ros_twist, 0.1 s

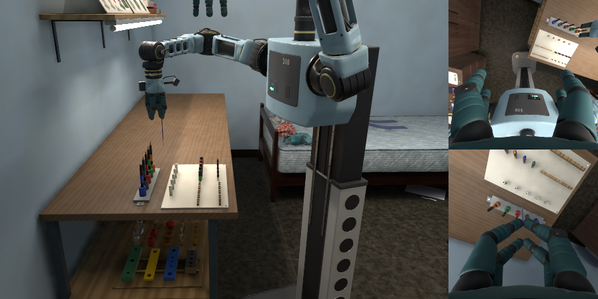R 457 -296 274, 0 0 -100, -13 99 0, 0, tips 19 -8 131, 19 8 132, -19 6 130, -19 -7 131. L 348 17 620, 0 0 -100, 0 -100 0, 112, tips 19 66 131, 19 -66 131, -19 -66 131, -19 66 131. Base. Camera 635 983 614, -30 -89 -35, -95 32 0

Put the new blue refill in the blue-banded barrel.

right_twist: {linear: {x: 0.197, y: 0.158, z: -0.017}, angular: {x: 0.00, y: 0.00, z: 0.00}}
right_gripper: {position: 0.000}
right_thumb: {thumb_x: 0.000, thumb_y: 0.000, thumb_z: 0.000}
right_index: {index_x: 0.000, index_y: 0.000, index_z: 0.000}
right_middle: {middle_x: 0.000, middle_y: 0.000, middle_z: 0.000}
right_ring: {ring_x: 0.000, ring_y: 0.000, ring_z: 0.000}
left_twist: {linear: {x: 0.000, y: 0.000, z: 0.000}, angular: {x: 0.00, y: 0.00, z: 0.00}}
left_gripper: {position: 0.112}
left_thumb: {thumb_x: 0.000, thumb_y: 0.000, thumb_z: 0.000}
left_index: {index_x: 0.000, index_y: 0.000, index_z: 0.000}
left_middle: {middle_x: 0.000, middle_y: 0.000, middle_z: 0.000}
left_ring: {ring_x: 0.000, ring_y: 0.000, ring_z: 0.000}
cmd_vel: {linear: {x: 0.000, y: 0.000}, angular: {z: 0.00}}
